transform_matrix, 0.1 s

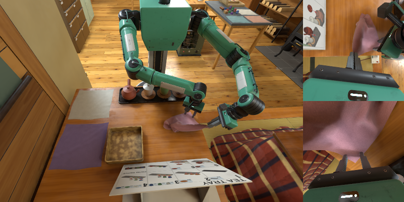R 629 119 17, -1 0 -100, -56 -83 0, 40. L 768 169 116, -9 -46 -88, -98 18 1, 2. Base. Camera 1104 -180 725, -64 7 -76, 8 100 2
right matrix: 0.827 -0.562 -0.007 0.629 -0.562 -0.827 0.002 0.119 -0.007 0.003 -1.000 0.017; gripper: 0.040
left matrix: -0.155 -0.984 -0.090 0.768 -0.869 0.179 -0.462 0.169 0.471 0.007 -0.882 0.116; gripper: 0.002
base: 0.000 0.000 0.000

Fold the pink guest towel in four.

right matrix: 0.827 -0.562 -0.007 0.629 -0.562 -0.827 0.002 0.120 -0.007 0.002 -1.000 0.016
left matrix: -0.155 -0.984 -0.090 0.768 -0.868 0.179 -0.462 0.169 0.471 0.007 -0.882 0.116; gripper: 0.004
